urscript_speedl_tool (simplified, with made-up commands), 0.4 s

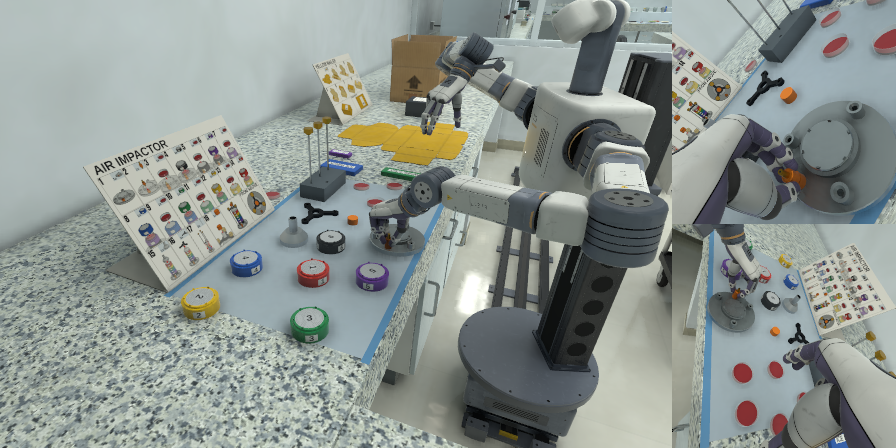R 302 343 1159, -1 100 0, -85 -1 -53, 96, tips 15 -12 123, 23 106 124, 6 106 125, -10 40 66, -21 39 60. L 124 528 857, -7 100 7, 65 10 -75, 6, tips 15 -34 124, 23 -56 125, 6 -52 125, -10 -43 56, -22 -42 51. Base. Camera 567, 0 49 87, 100 0 0

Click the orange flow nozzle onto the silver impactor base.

right: speedl(in_tool([0.000, 0.000, 0.000, 0.00, 0.00, 0.00]), a=5)
right: rq_move(0)
right: set_thumb([0.000, 0.000, 0.000])
right: set_index([0.000, 0.000, 0.000])
right: set_middle([0.000, 0.000, 0.000])
right: set_ring([0.000, 0.000, 0.000])
right: set_little([0.000, 0.000, 0.000])
left: speedl(in_tool([0.000, -0.003, -0.029, 0.00, 0.00, 0.00]), a=5)
left: rq_move(255)
left: set_thumb([0.000, 0.000, 0.000])
left: set_index([0.000, 0.000, 0.000])
left: set_middle([0.000, 0.000, 0.000])
left: set_ring([0.000, 0.000, 0.000])
left: set_little([0.000, 0.000, 0.000])
set_base([0.000, 0.000, 0.000])
